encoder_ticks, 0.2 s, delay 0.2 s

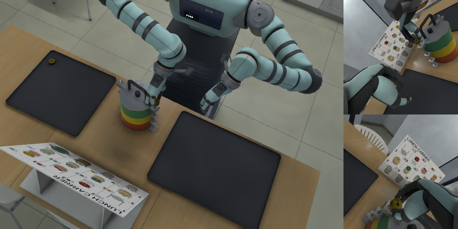R joints 127 38 -91 92 -131 96 -113, 586 8 207, -2 2 -100, 98 -22 -2, 20, tips 12 22 104, 20 54 105, 5 55 105. L joints 76 70 -31 119 107 -100 67, 532 184 224, 1 0 -100, -89 45 -1, 22, tips 13 -22 105, 21 -56 105, 6 -57 106. Torso joints 134. Base. Camera 1118 222 1125, -48 -13 -87, -40 91 8
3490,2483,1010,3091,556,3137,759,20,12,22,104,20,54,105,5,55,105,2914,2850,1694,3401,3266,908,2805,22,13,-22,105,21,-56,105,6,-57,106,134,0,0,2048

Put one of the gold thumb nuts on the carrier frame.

3479,2479,1004,3098,545,3130,775,5,14,36,100,19,47,103,5,50,103,2913,2850,1694,3401,3266,908,2805,23,13,-21,105,21,-56,105,6,-56,106,134,0,0,2048
